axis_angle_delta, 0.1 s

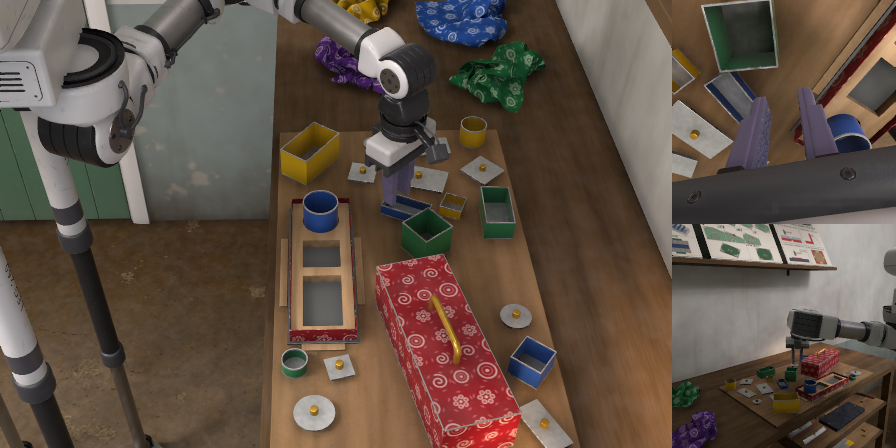R 674 72 130, -1 0 -100, -70 -71 1, 24. Base. Camera 553 -949 1037, 2 72 -69, 100 -2 0

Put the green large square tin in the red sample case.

position: 3.7 -1.1 -0.2; rotation: -0.01 -0.08 -1.00 6.1
base: 0.0 0.0 0.0
